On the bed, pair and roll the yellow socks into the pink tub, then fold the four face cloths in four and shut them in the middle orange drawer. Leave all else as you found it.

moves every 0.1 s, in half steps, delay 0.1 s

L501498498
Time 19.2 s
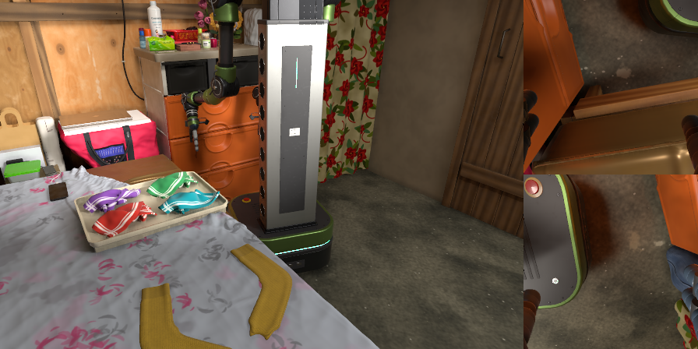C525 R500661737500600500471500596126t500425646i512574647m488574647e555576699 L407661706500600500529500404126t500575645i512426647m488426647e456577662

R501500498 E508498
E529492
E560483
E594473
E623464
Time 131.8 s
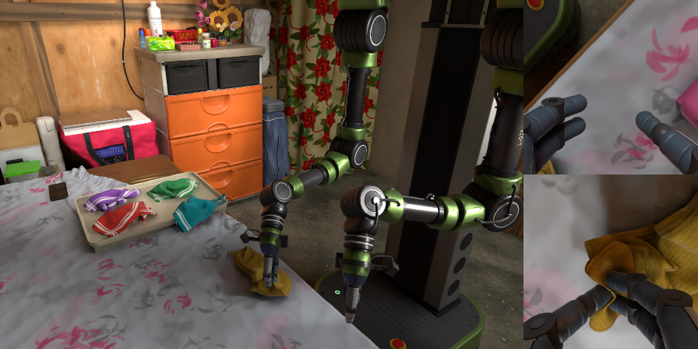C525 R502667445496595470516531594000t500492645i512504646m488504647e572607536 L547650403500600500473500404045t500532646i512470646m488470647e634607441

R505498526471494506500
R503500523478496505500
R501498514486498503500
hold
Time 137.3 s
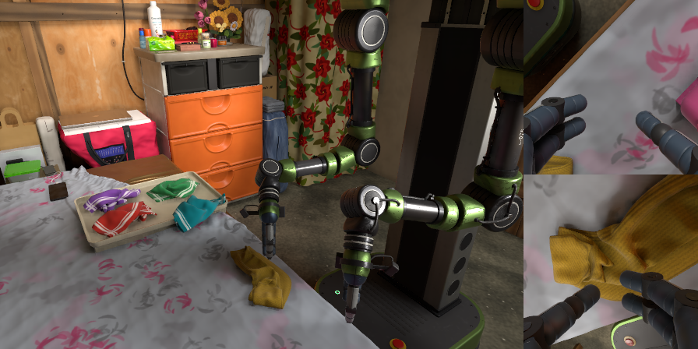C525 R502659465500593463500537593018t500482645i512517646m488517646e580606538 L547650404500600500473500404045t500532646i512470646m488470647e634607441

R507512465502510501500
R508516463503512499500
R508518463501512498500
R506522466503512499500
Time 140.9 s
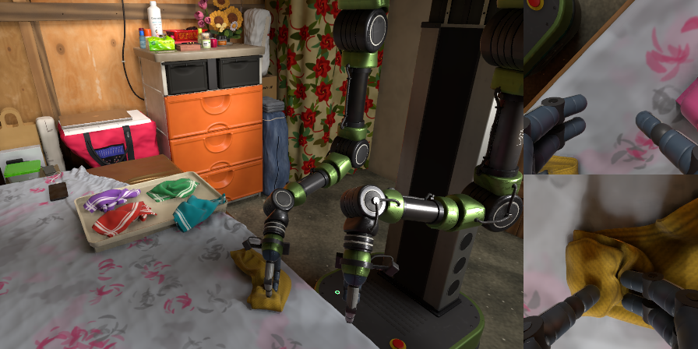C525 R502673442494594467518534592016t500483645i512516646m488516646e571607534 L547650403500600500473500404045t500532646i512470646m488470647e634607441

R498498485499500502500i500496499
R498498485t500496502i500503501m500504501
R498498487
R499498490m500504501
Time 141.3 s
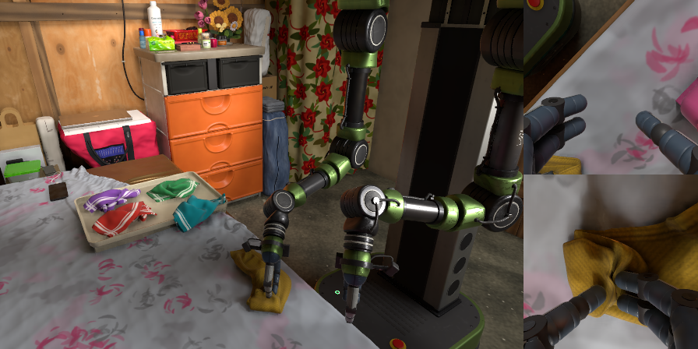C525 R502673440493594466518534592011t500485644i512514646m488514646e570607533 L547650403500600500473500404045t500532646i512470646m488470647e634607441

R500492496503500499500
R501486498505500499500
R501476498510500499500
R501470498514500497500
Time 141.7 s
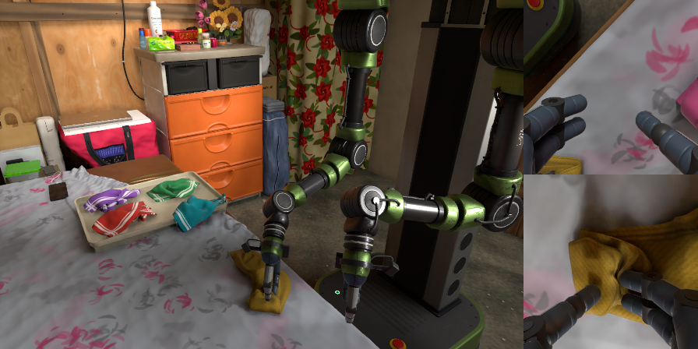C525 R502672439494595468518533593017t500482645i512517646m488516646e569607532 L547650403500600500473500404045t500532646i512470646m488470647e634607441

R499468497521500496500
R499470495529500494500
R497474486535500493500
R495480481536500491500
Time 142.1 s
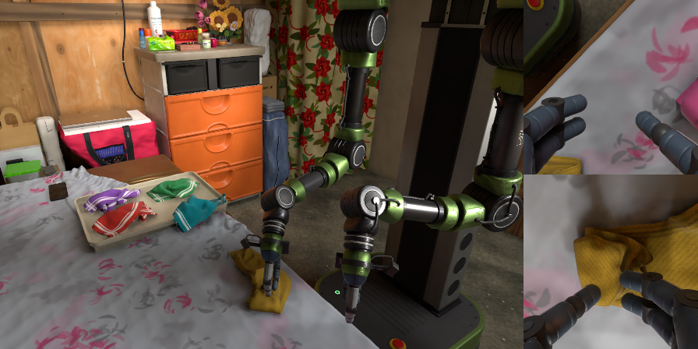C525 R502667439496598480518521596017t500482645i512517646m488516646e565607529 L547650404500600500473500404045t500532646i512470646m488470647e634607441

R492486474537502492500
R493490470537500492500
R490492466536500494500
R492496467536500494500
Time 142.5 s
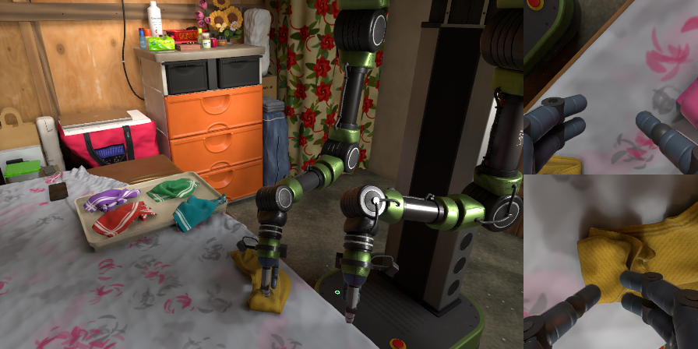C525 R501666435500600500519500598017t500482645i512517646m488516646e557605518 L547650403500600500473500404045t500532646i512470646m488470647e634607441

R493502470535500493500
R493508473532500494500
R495512478527500493500
R494512482521502496500
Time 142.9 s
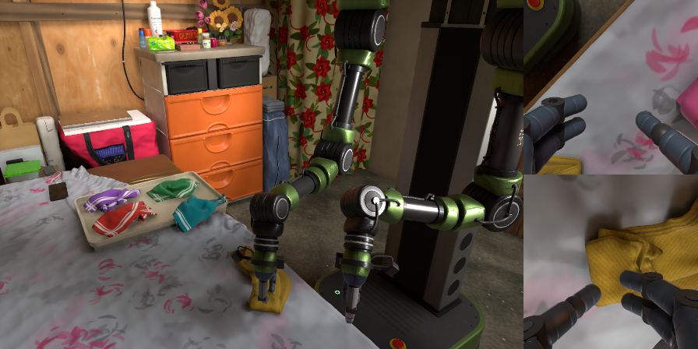C525 R500666430503598519518480596017t500482645i512517646m488516646e550601506 L547650403500600500473500404045t500532646i512470646m488470647e634607441

R497508489514500497500
hold
hold
hold
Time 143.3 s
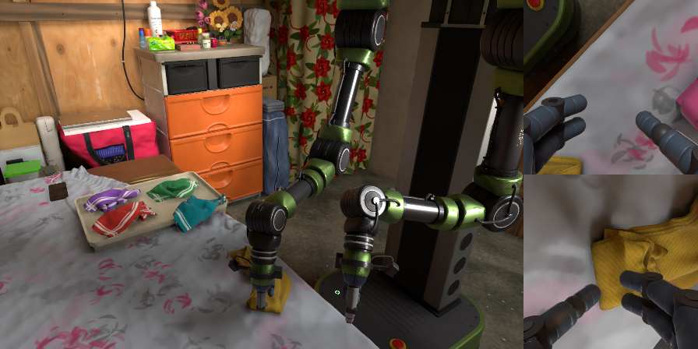C525 R499668429505596527518472594017t500482645i512517646m488516646e548599501 L547650403500600500473500404045t500532646i512470646m488470647e634607441

hold
R501502503t500496500i500504500m500505500
R499506502t500495500i500505500
R499512502t500495500i500505500m500505500
R498516503
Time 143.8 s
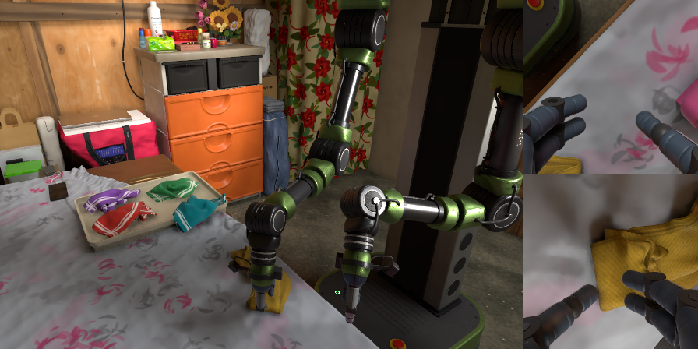C525 R499669429505596527518472594025t500478646i512521646m488521646e548599501 L547650403500600500473500404045t500532646i512470646m488470647e634607441

R498518503
R498520503499500502500
R498520503
R496520502
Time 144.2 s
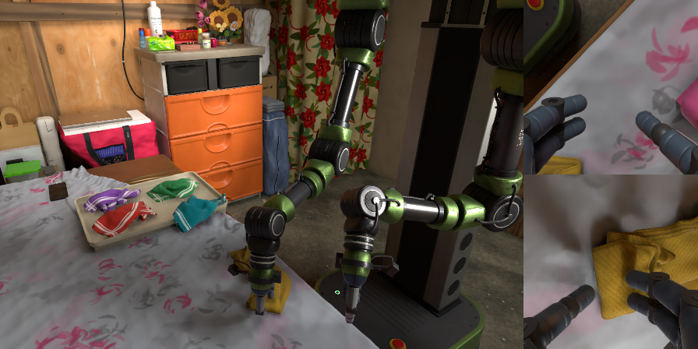C525 R499672429505596527518472594028t500477646i512522647m488522646e547599501 L547650403500600500473500404045t500532646i512470646m488470647e634607441

R496516502
R499512502
R499506502
hold
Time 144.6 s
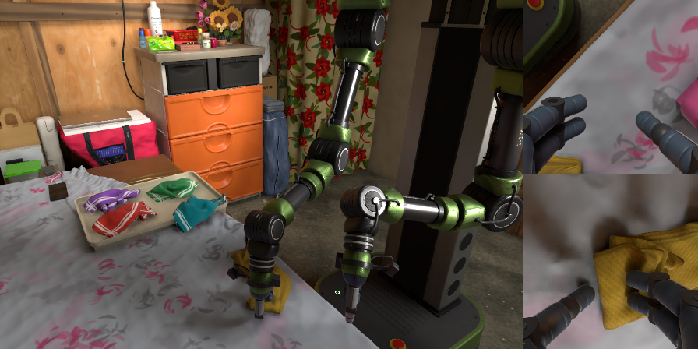C525 R498674429505596527518473594028t500477646i512522647m488522646e547598501 L547650403500600500473500404045t500532646i512470646m488470647e634607441

hold
hold
R502500501
R502502501
R502504501
R501504503
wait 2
R502504504t500504500i500495500m500495500
R501504505505500499500
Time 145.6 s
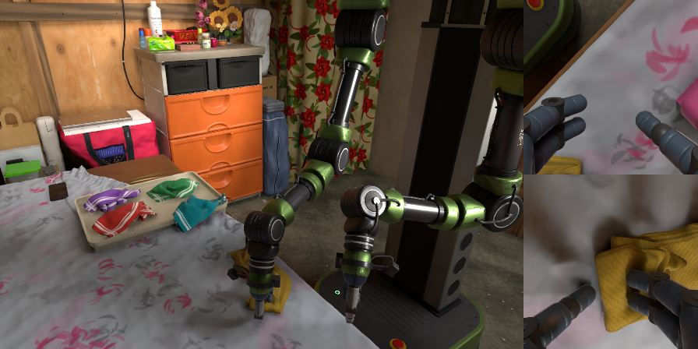C525 R498675429504596527518473595026t500478645i512522647m488522646e547598501 L547650403500600500473500404045t500532646i512470646m488470647e634607441

R503504507508500498500t500504500i500495500
R503502507511500497500t500504501i500495500m500495500
R503502507511500497500t500503501i500495500m500495500
R502502508511500497500t500504501i500495500m500495500
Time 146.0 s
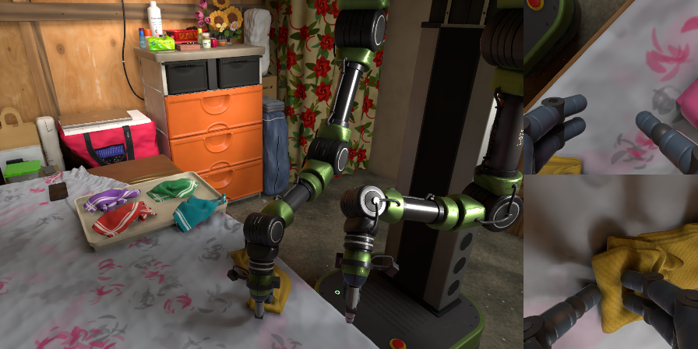C525 R498675430506595531518468593015t500484645i512516647m488516647e546597499 L547650403500600500473500404045t500532646i512470646m488470647e634607441

R502502508512500496500t500504500i500495500m500495500
R502502508512500496500t500505500i500494500m500495500
R502500508513500498500t500505500i500494500m500495500
R502500508513500498500t500505500i500494500m500494500
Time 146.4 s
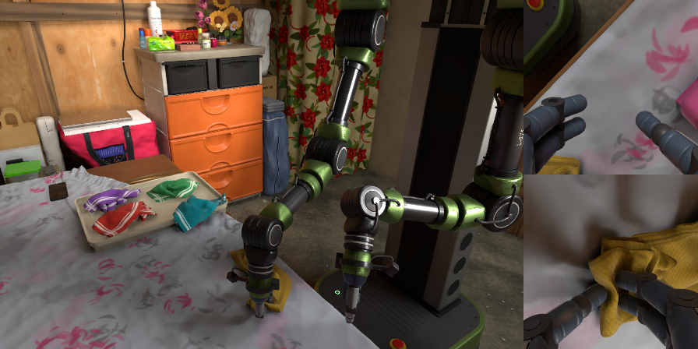C525 R498675431507593537517462591005t500489645i512511647m488511647e544596496 L547650403500600500473500404045t500532646i512470646m488470647e634607441

R503500507511500497500t500505500i500493499m500494500
Rt500505500i500493499m500494500
Rt500502499i500493499m500493499
Ri500497499m500492499
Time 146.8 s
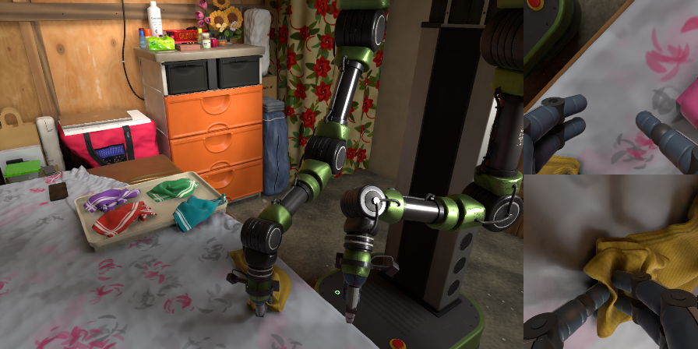C525 R499675432508591542517458589001t500490647i512509648m488508648e543594494 L547650403500600500473500404045t500532646i512470646m488470647e634607441

R501504505t500505498i500495498m500496498
Rt500516493i500487494m500488494
R501504503t500526486i500480490m500481489
R501502503t500531481i500475486m500476486
Rm500477487
Rt500529482i500476487
hold
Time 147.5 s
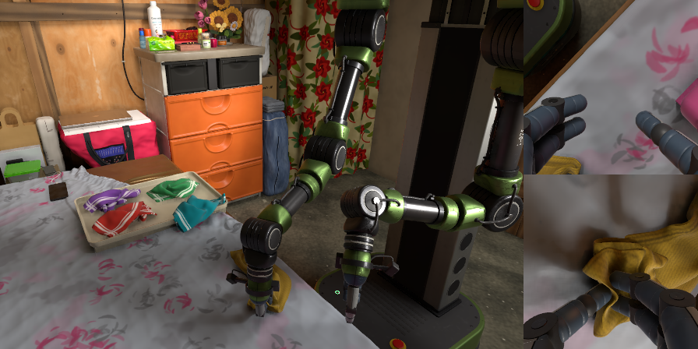C525 R499675432508590542517457589000t500493645i512507647m488505646e543594494 L547650403500600500473500404045t500532646i512470646m488470647e634607441

R502498501
R501498503495500501500
R501496503488500504500
R501492505480500506500
R501486505473500507500
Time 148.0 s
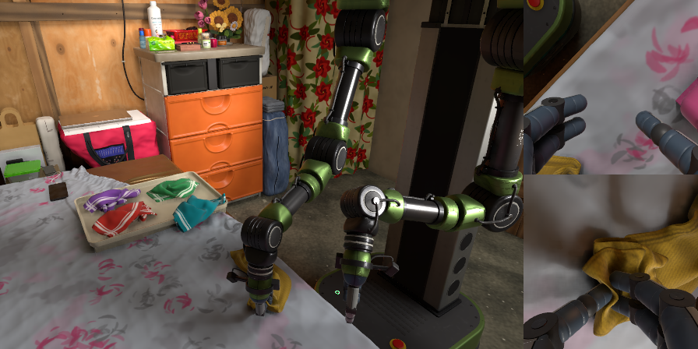C525 R499675432507592537517462591000t500493645i512507647m488505646e545596497 L547650403500600500473500404045t500532646i512470646m488470647e634607441

R502482508468500506500
R502478508465500507500
R502478508465498507500
R501476510465500507500
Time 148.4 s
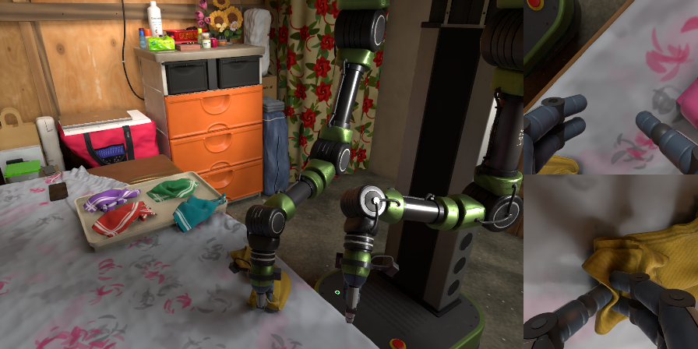C525 R499672433504598520518480596000t500493645i512507647m488505646e551602508 L547650403500600500473500404045t500532646i512470646m488470647e634607441

R503476511465500507500
R503476514464500509500
R504474516464500509500
R505474519464500509500
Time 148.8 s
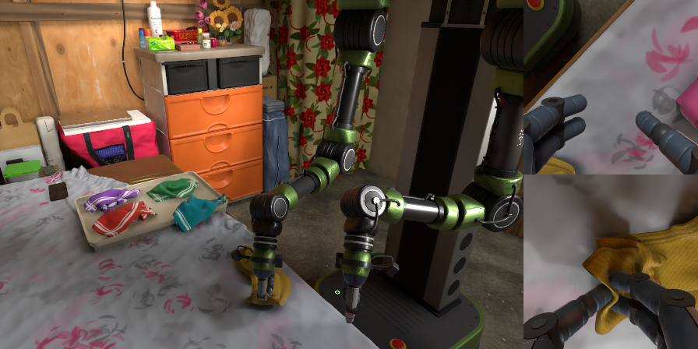C525 R499668434500600500518500598000t500493645i512507647m488505646e557605518 L547650403500600500473500404045t500532646i512470646m488470647e634607441

R505476519464500506500
R505478522464500506500
R504480521464498506500
R505480522465498507500
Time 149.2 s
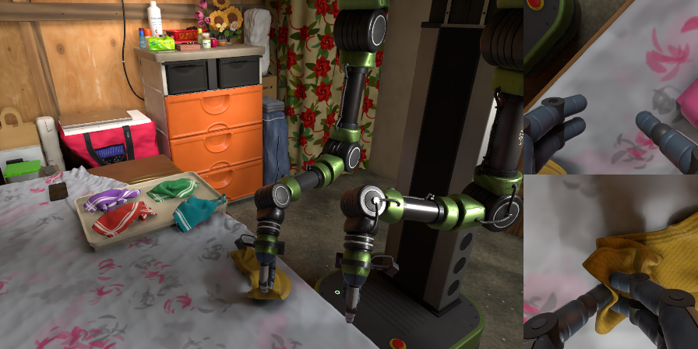C525 R500664437496598480518520596000t500493645i512507647m488505646e564607527 L547650403500600500473500404045t500532646i512470646m488470647e634607441

R505482522465496507500
R506484525465496507500
R506486525464496506500
R505486526464496506500
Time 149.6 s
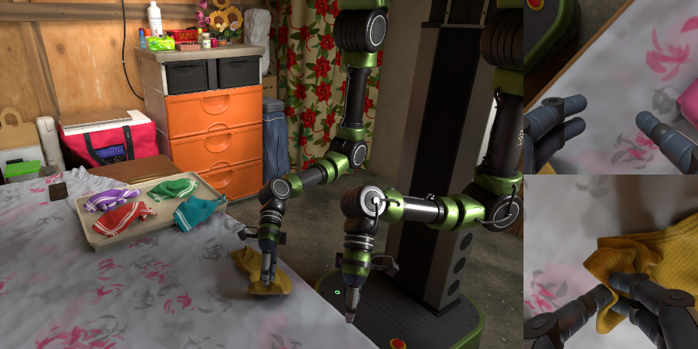C525 R500662440494592462514539591000t500493645i512507647m488505646e571607534 L547650403500600500473500404045t500532646i512470646m488470647e634607441

R505486526466496505500
R504488524471496506500
R504492521474496505500
R502494515481498505500
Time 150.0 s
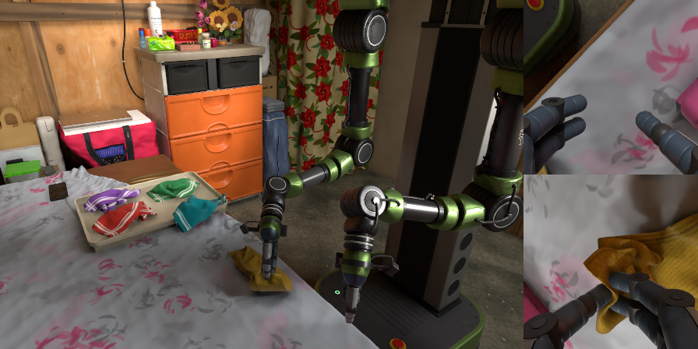C525 R501660444493584446511554583000t500493645i512507647m488505646e576607538 L547650404500600500473500404045t500532646i512470646m488470647e634607441

hold
R502498504495500501500
R502498501
hold
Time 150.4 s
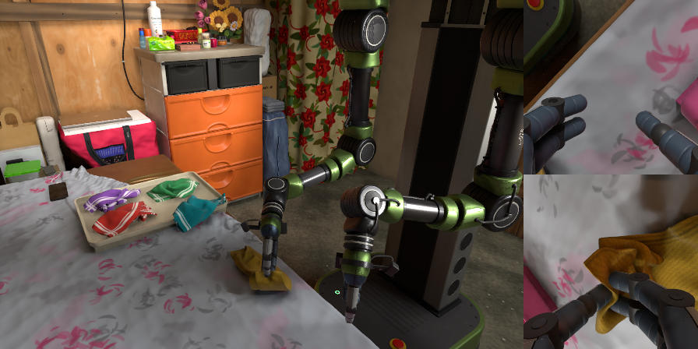C525 R501659445492581442510559580000t500493645i512507647m488505646e577606538 L547650403500600500473500404045t500532646i512470646m488470647e634607441

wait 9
R501500505496498500500
R503500511490496501500
R504500521483494501500
R505502526477494503500
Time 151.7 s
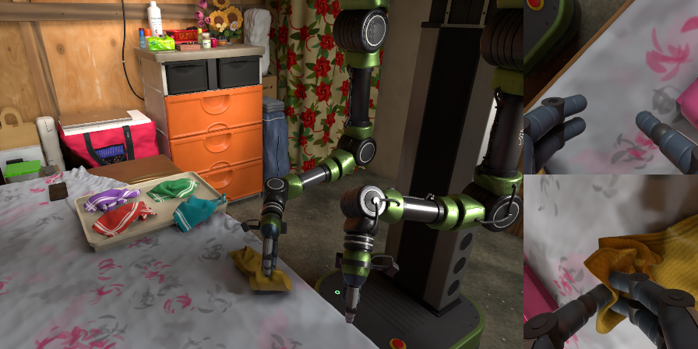C525 R501659445493579439509561579000t500493645i512507647m488505646e578606538 L547650403500600500473500404045t500532646i512470646m488470647e634607441

R505504531473492502500t500527483
R505504531470492503500
R504504533468490502500
R504506533471490501500
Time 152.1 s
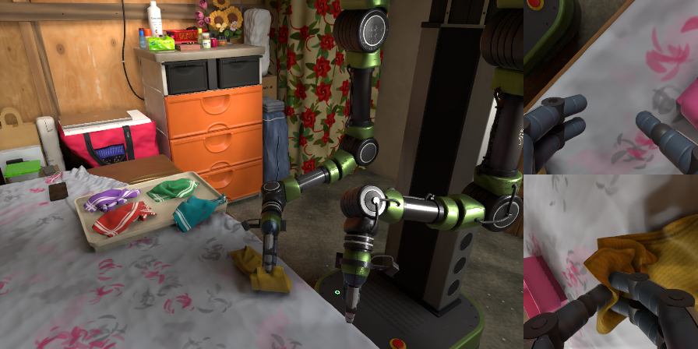C525 R502660450495569428505572569000t500493645i512507647m488505646e579606537 L547650404500600500473500404045t500532646i512470646m488470647e634607441

R502508532478490501500
R502512532486490501500
R501514529490490501500
R499516528493490500500
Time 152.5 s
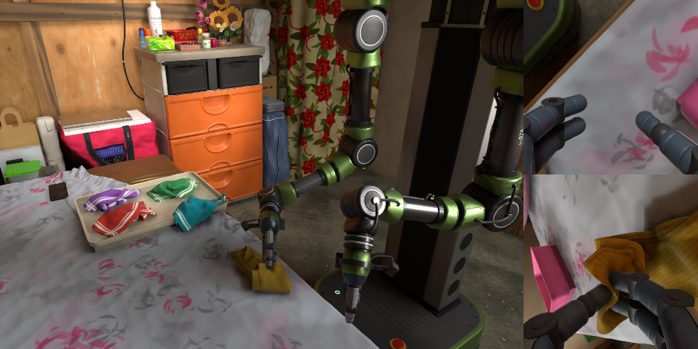C525 R502661455499560420501580560000t500493645i512507647m488505646e577607535 L547650404500600500473500404045t500532646i512470646m488470647e634607441

R501520526493490500500
R499522525493490500500
R497522524500490500500
R498522522507490500500
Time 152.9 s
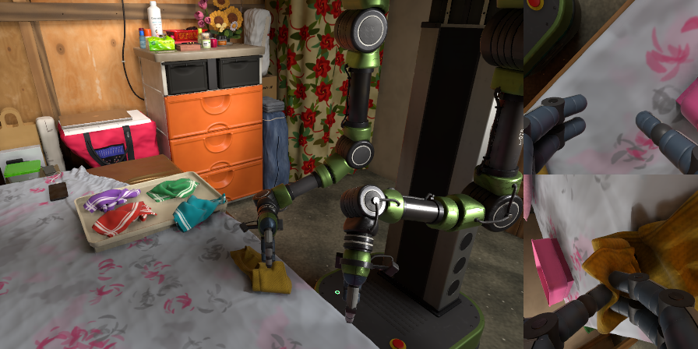C525 R502664459503556418498583556000t500493645i512507647m488505646e573607534 L547650404500600500473500404045t500532646i512470646m488470647e634607441

R497522520513490501500
R500520516513490501500
R499518513512492500500
R499514509509494501500
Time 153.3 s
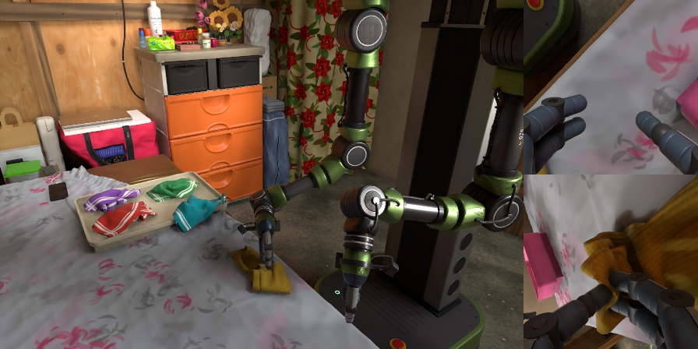C525 R501668462507561421495579561000t500493645i512507647m488505646e570607533 L547650404500600500473500404045t500532646i512470646m488470647e634607441

R499508506506496501500
R499504502504498500500
hold
hold
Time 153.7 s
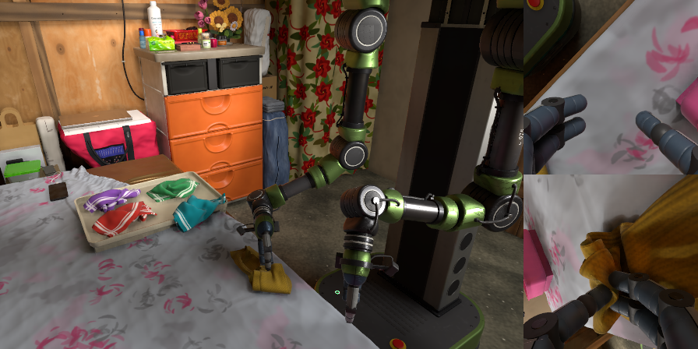C525 R501670463509564424493577564000t500493645i512507647m488505646e569607533 L547650404500600500473500404045t500532646i512470646m488470647e634607441

hold
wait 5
R501502503499500502500
R501506505t500521487i500482490m500484491
R500504507t500506496i500496496m500498497
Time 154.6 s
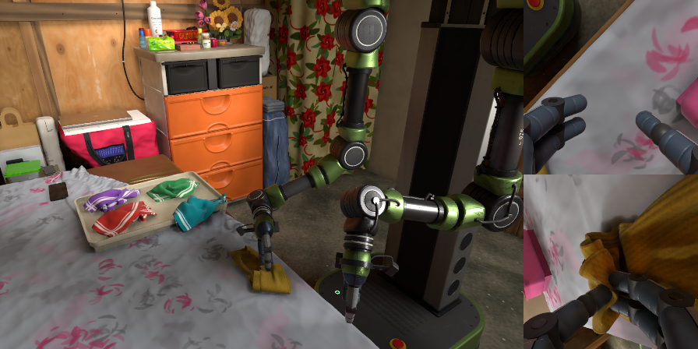C525 R501670463509564424493577564000t500493645i512507647m488505646e569607533 L547650404500600500473500404045t500532646i512470646m488470647e634607441

R500500507t500492500i500508499m500510500
R500496507t500489501i500510500m500512501
R501494505t500487501i500511500m500512501
R501492505t500492501i500506501m500507501
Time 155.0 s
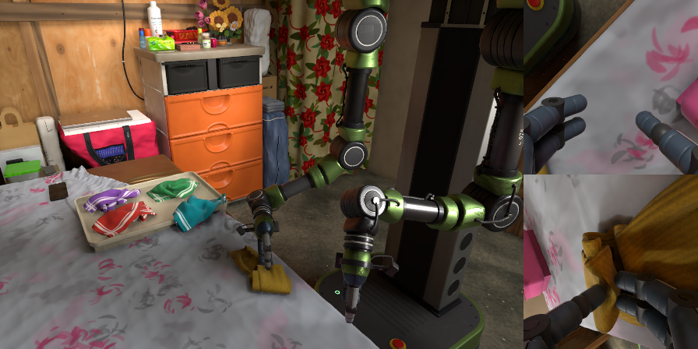C525 R501670464508564424493577564014t500484645i512515646m488515646e569607533 L547650404500600500473500404045t500532646i512470646m488470647e634607441

R500492507t500498500m500502500
R499492509502500501500
R500490512506500501500i500499500
R500488516511500502500
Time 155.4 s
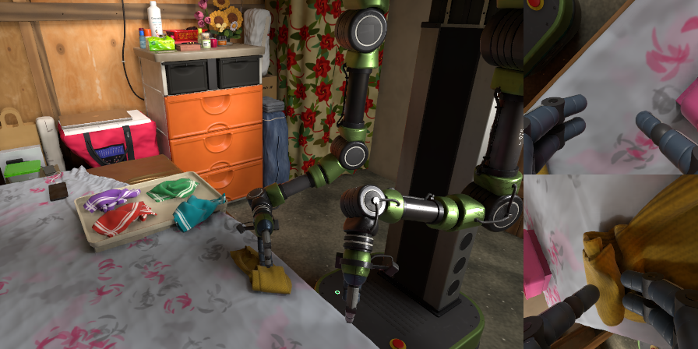C525 R501669466508565424492576564019t500481645i512518647m488518647e570607533 L547650404500600500473500404045t500532646i512470646m488470647e634607441

R499484521515500502500
R500478519520500503500
R500472516524500503500
R500468512528500503500
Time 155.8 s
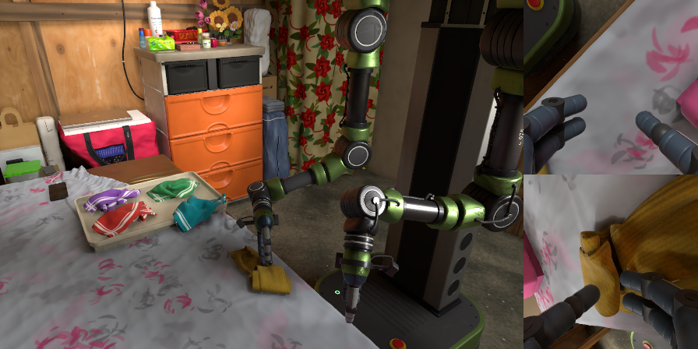C525 R501666469507572431491569572018t500482645i512517647m488518647e574607534 L547650404500600500473500404045t500532646i512470646m488470647e634607441

R499466509531502503500
R501466505529500502500
R500466504527500502500
R501470503521500501500
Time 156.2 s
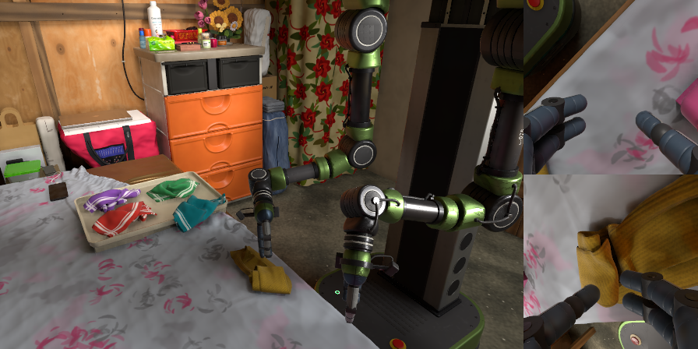C525 R500661470506583444491556582018t500482645i512517647m488518647e577606535 L547650404500600500473500404045t500532646i512470646m488470647e634607441

R502476501515500502500
R502484501
hold
R500496500502500501500
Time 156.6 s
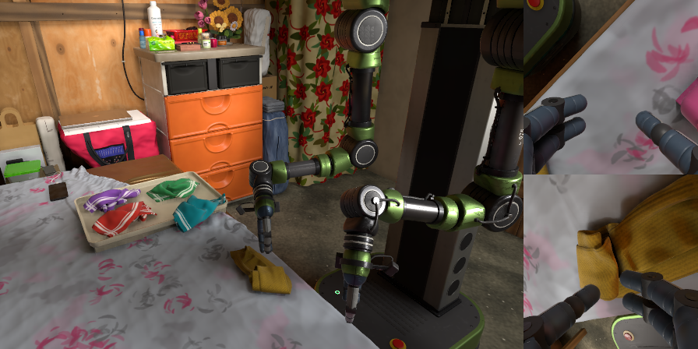C525 R500659470505586450490551586018t500482645i512517647m488518647e578606535 L547650404500600500473500404045t500532646i512470646m488470647e634607441

hold
hold
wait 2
R504500498 B500498500
R506500494 B500496500
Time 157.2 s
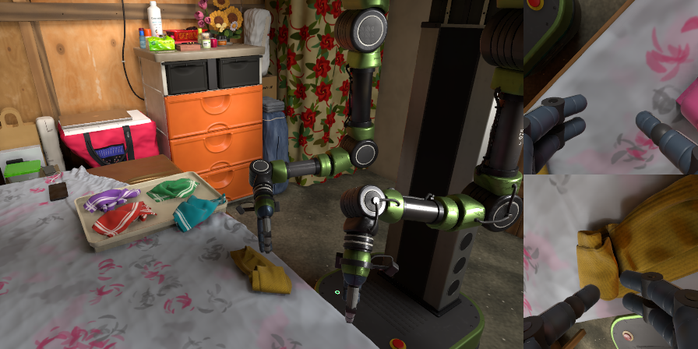C525 R500658470505586450490550586018t500482645i512517647m488518647e578606535 L547650404500600500473500404045t500532646i512470646m488470647e634607441

R508500491 B500494500
R510498487 B500493500
R513498482 B500491500
R516498477 B500490500
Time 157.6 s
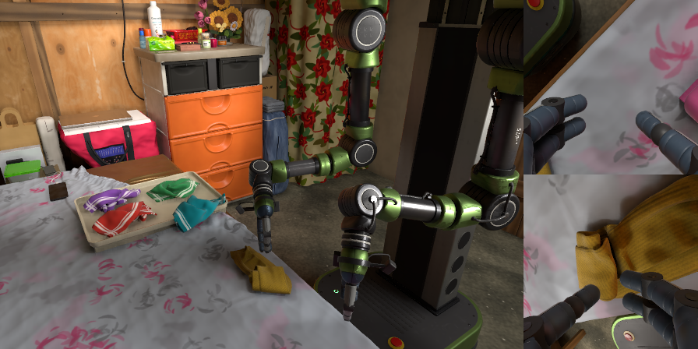C525 R500658471505587450490550586018t500482645i512517647m488518647e577606538 L545650406500600500473500404045t500532646i512470646m488470647e633607443

R516500474 B500488500
R519500472 B500487500
R520500470 B500486500
R523500467 B500485500
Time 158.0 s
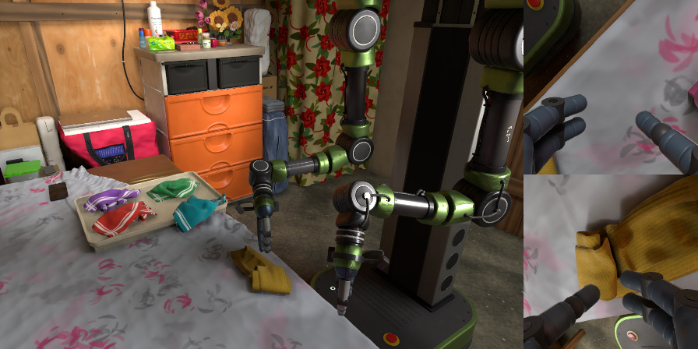C525 R500659471505587450490550586018t500482645i512517647m488518647e575606544 L543650410500600500473500404045t500532646i512470646m488470647e630607448

R524498465 B500484500
R524498465 B500483501
R525498463 B500483501
R523498462500502500500 B500483500
